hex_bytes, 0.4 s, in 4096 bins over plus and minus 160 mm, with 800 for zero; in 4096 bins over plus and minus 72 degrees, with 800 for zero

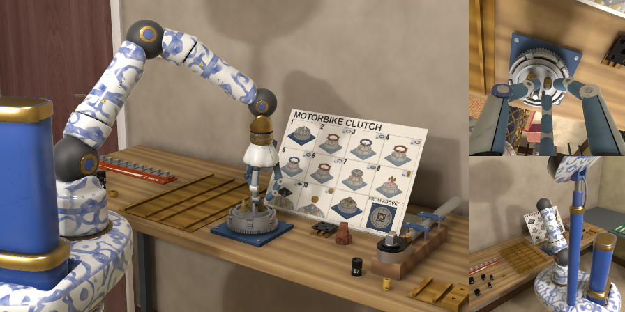R 67 600 1669, -1 100 5, 62 4 -78, 24, tips 0 -20 147, 17 10 146, -17 10 146. Base. Camera 693, 0 28 96, 100 0 0

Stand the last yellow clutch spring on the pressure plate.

7E39527077CD8767E4C9B8007DC7FF82580B8017DD8187FE800800800
